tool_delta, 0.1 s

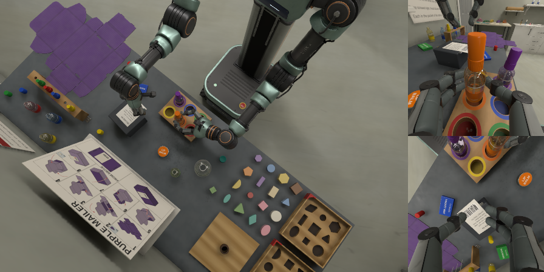R -253 1128 322, 0 100 0, 11 0 -99, 33, tips 0 -26 145, 12 25 146, -12 25 147. L -95 1202 282, -82 35 45, 48 1 88, 30, tips 0 22 145, 12 -26 147, -12 -25 147. Base. Camera 1303, 0 99 17, 100 0 0

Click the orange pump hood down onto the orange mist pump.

R500500500500500500499t500500499i500500500m500500500 L495500502500500500485t500472487i500527490m500526490 B500500500
